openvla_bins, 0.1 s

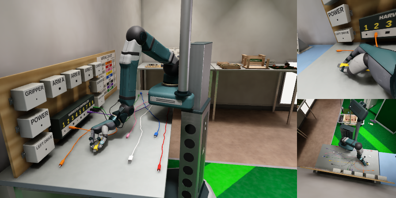R -227 205 878, -2 79 -62, -100 0 3, 3, tips 16 34 124, 16 59 126, 7 45 62. Base. Camera 491, -1 -95 -31

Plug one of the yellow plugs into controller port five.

140 128 118 128 122 126 0 128 128 128 128 128 128 128 128 129 128 128 128
